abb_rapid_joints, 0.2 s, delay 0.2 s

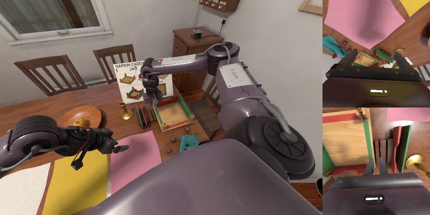R joints 94 43 -110 89 -73 4 149, 517 -240 115, -1 0 -100, 23 97 0, 15. L joints 73 44 -79 127 -72 -15 99, 389 30 184, 17 -39 -91, 92 39 0, 110. Torso joints 723. Base. Head -33 52. Camera 119 -41 677, 51 -33 -79, -54 -84 0
T_ROB_R: MoveAbsJ [94.2,42.7,-110.1,88.7,-72.9,3.5,149.2], vmax, fine, tool0;
T_ROB_R: g_MoveTo 15.2;
T_ROB_L: MoveAbsJ [73.4,44.3,-78.7,126.6,-71.8,-15.2,99.2], vmax, fine, tool0;
T_ROB_L: g_MoveTo 110.0;
Set_torso [722.8];
Set_base [0.0,0.0,0.0];
Set_head [-33.0,52.0];

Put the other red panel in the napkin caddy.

T_ROB_R: MoveAbsJ [92.1,30.1,-109.5,80.0,-72.1,5.0,153.5], vmax, fine, tool0;
T_ROB_L: MoveAbsJ [73.8,44.2,-78.4,126.8,-72.1,-14.9,99.6], vmax, fine, tool0;
Set_torso [720.3];
